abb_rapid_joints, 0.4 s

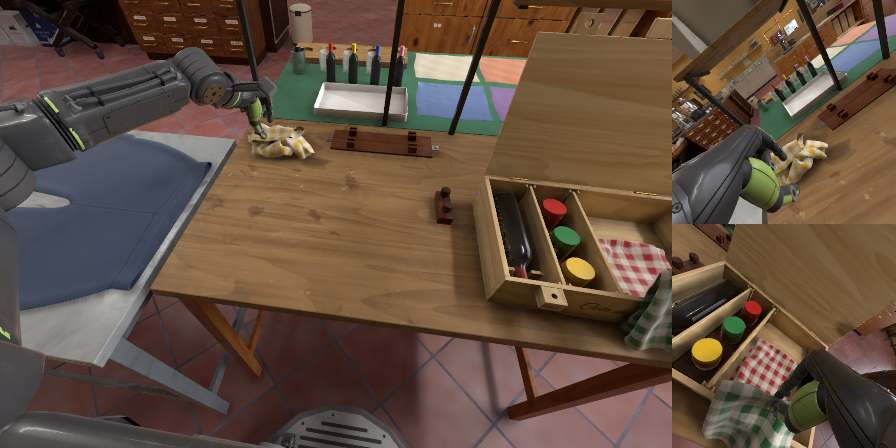R joints 116 92 -111 96 86 -68 7, 416 -530 137, -15 1 -99, 99 -5 -15, 0, tips 16 29 124, 18 43 123, 7 45 63, -10 43 56, -22 42 51. L joints 93 45 -95 77 65 -44 41, 679 256 155, 21 -6 -98, -97 7 -21, 21, tips 15 -22 125, 15 -72 125, 7 -44 75, -9 -41 66, -21 -40 59. Torso joints 365. Base. Head 8 50. Camera 98 9 529, 63 9 -77, 14 -99 0
T_ROB_R: MoveAbsJ [116.2,92.3,-110.7,95.6,86.1,-67.5,6.9], vmax, fine, tool0;
T_ROB_R: g_MoveTo 0.0;
T_ROB_R: Set_thumb [16.4,29.4,123.9];
T_ROB_R: Set_index [18.0,43.2,122.9];
T_ROB_R: Set_middle [6.6,44.7,62.7];
T_ROB_R: Set_ring [-9.6,42.7,55.8];
T_ROB_R: Set_little [-21.8,41.6,51.1];
T_ROB_L: MoveAbsJ [93.2,45.1,-95.1,77.3,65.4,-44.4,40.9], vmax, fine, tool0;
T_ROB_L: g_MoveTo 21.4;
T_ROB_L: Set_thumb [15.1,-21.6,124.6];
T_ROB_L: Set_index [14.8,-72.3,125.3];
T_ROB_L: Set_middle [6.6,-43.7,74.6];
T_ROB_L: Set_ring [-9.5,-40.5,65.9];
T_ROB_L: Set_little [-21.0,-39.5,59.3];
Set_torso [364.9];
Set_base [0.0,0.0,0.0];
Set_head [8.1,50.0];

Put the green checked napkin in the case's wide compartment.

T_ROB_R: MoveAbsJ [112.8,86.0,-112.3,89.0,88.4,-63.3,6.2], vmax, fine, tool0;
T_ROB_R: Set_thumb [17.2,47.4,118.5];
T_ROB_R: Set_index [21.1,28.1,114.5];
T_ROB_R: Set_middle [6.6,44.7,62.6];
T_ROB_R: Set_ring [-9.7,43.0,55.7];
T_ROB_R: Set_little [-21.2,40.8,51.4];
T_ROB_L: MoveAbsJ [93.2,45.1,-95.1,77.4,65.4,-44.4,40.9], vmax, fine, tool0;
T_ROB_L: Set_thumb [15.3,-21.4,124.6];
T_ROB_L: Set_index [14.7,-72.5,125.3];
T_ROB_L: Set_middle [6.6,-43.6,74.6];
T_ROB_L: Set_ring [-9.5,-40.5,65.6];
T_ROB_L: Set_little [-20.8,-39.5,59.3];
